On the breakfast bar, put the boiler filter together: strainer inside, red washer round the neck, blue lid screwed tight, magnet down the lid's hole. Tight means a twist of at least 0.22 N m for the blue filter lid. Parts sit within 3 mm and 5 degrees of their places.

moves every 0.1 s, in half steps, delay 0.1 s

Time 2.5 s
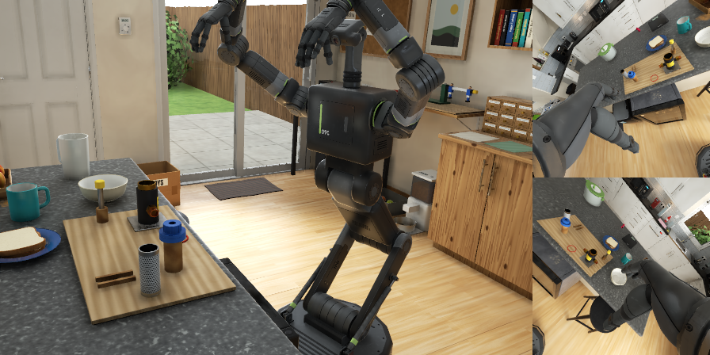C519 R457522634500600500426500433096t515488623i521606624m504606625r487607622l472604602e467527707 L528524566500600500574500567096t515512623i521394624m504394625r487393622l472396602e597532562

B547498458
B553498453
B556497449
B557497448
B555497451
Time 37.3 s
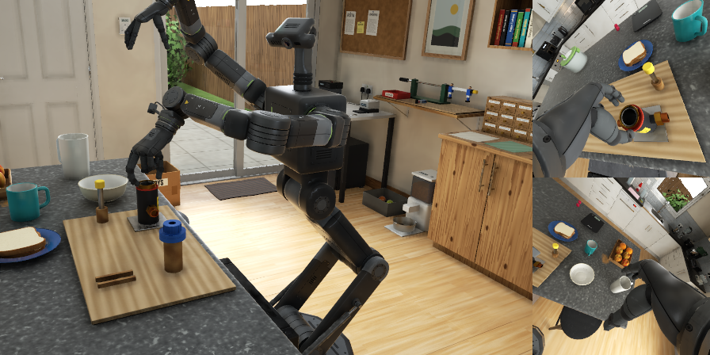C519 R404523645500600500408500460096t515488623i521606624m504606625r487607622l472604602e439526712 L420602554500600499566501575064t515492624i523413625m506413625r490460566l479461560e501563528

L542466413500478500500
L547476403500478500500e555494469
L548484399500478500500e558498469
L547488400500480500500e558500471
L547492400500478500500e555506474
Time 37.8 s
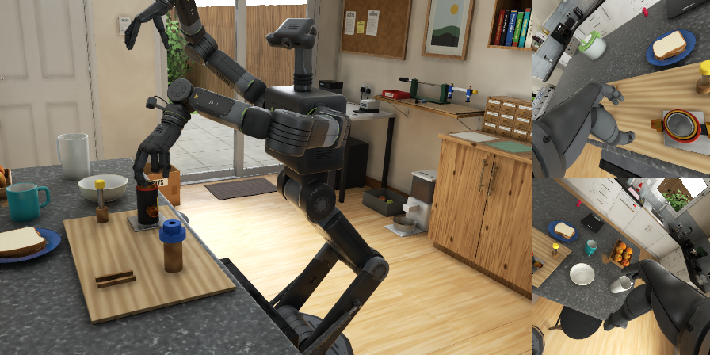C519 R405523645500600500408500460096t515488623i521606624m504606625r487607622l472604602e439527712 L431596531500600499551500586066t515493624i523413626m506413625r490460566l479461560e515562520

L547492400500478500500e553502478
L547496400500478500500
L548500402500478500500
L547500403499478501500
L545504407499480501500
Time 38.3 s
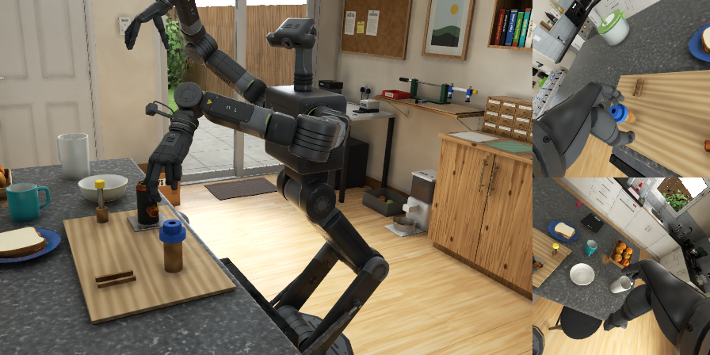C519 R405523645500600500408500460096t515488623i521606624m504606625r487607622l472604602e439527712 L441596508500600500536500593066t515493624i523413626m506413625r490460566l479461560e525563516

L534512428499486501500
L525520453500490500500
L512522478
L504520496e506504497
L500512503e501498499
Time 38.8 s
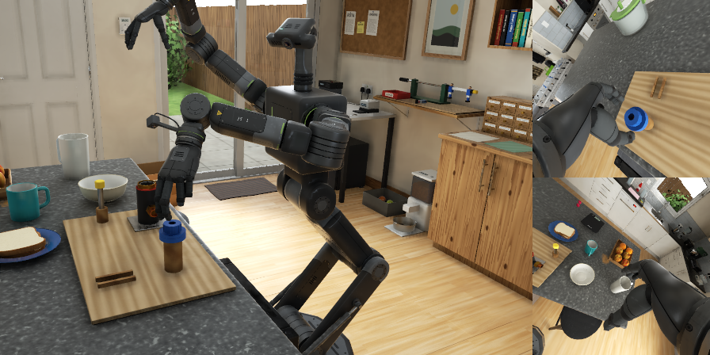C519 R405522645500600500408500460096t515488623i521606624m504606625r487607622l472604602e439527712 L448601494500600500526500596066t515493624i523413626m506413625r490460566l479461560e533566514

hold
hold
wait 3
L501496504
hold
hold
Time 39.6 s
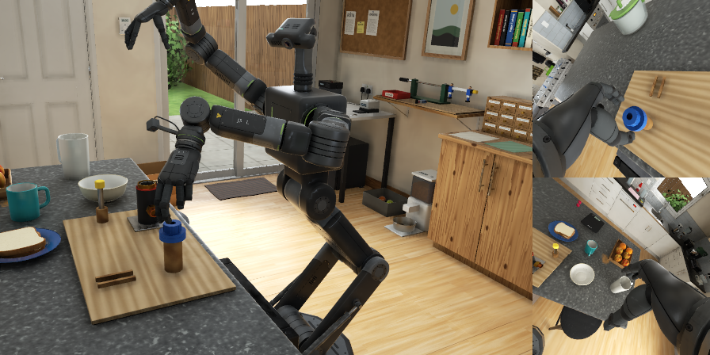C519 R405522645500600500408500460096t515488623i521606624m504606625r487607622l472604602e439527712 L448601494500600500526500596066t515493624i523413626m506413625r490460566l479461560e533566514

hold
L500506500t500493500i500504500m500505500
L499518499
L499530499i500504500m500505500
L500532500t500495500i500504500m500505500
L500526500i500504500m500505500
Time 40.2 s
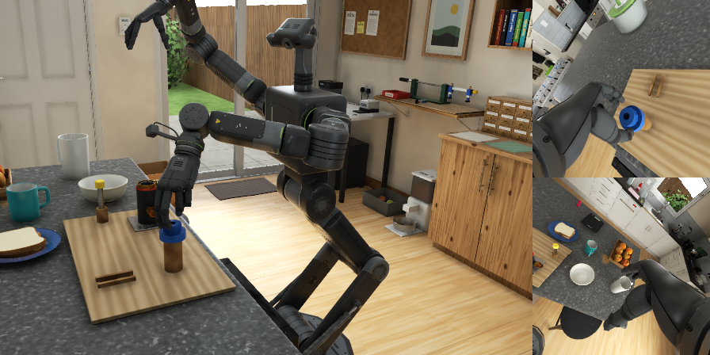C519 R405523645500600500408500460096t515488623i521606624m504606625r487607622l472604602e439527712 L447606494500600500526500596055t515487624i523417626m506418625r490460566l479461560e533567514

L501518501t500496500i500504500m500505500
Lt500497500i500505500m500505500
Lt500497500i500505500m500505500
Lt500497500i500505500m500505500
Lt500497500i500506500m500505500
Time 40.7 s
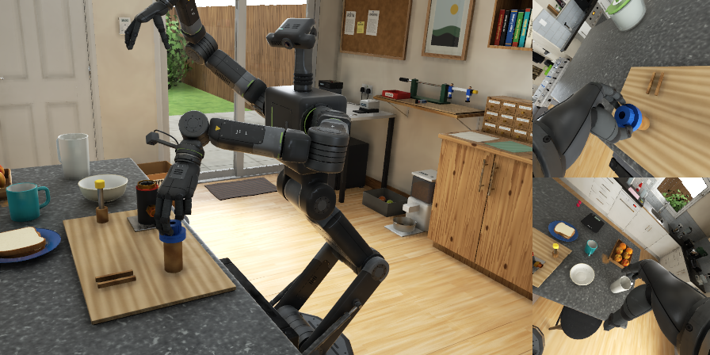C519 R405522645500600500408500460096t515488623i521606624m504606625r487607622l472604602e439527712 L447609494500600500526500596041t515482624i523424626m506426625r490460566l479461560e533569514

Lt500496500i500506500m500505500
Li500506500m500505500
Lt499500500i500506500m500502500
Lt500495499i500503499m500502499r500500499
Lt501483497i499507498m500507498r500500497l500499498
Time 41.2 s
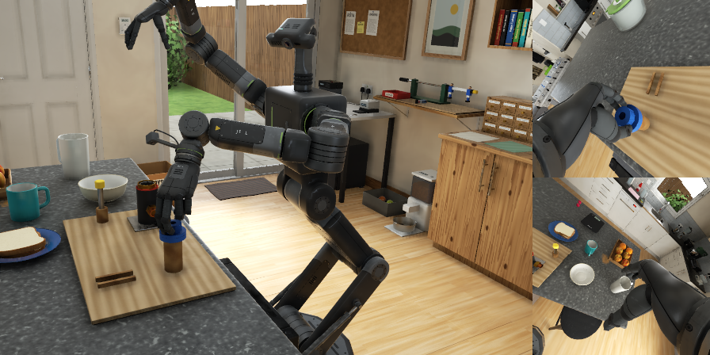C519 R405522645500600500408500460096t515488623i521606624m504606625r487607622l472604602e439527712 L447609494500600500526500596035t515481624i524431626m506430625r490460566l479461560e533569514

Lt503473493i499510497m500510496l501500497
Lt502480495i499509498m500508497r500500497
Lt502480495i499511498m500510497r500500497l501499497
Li498511497r500500497l501500497
Lr500500497
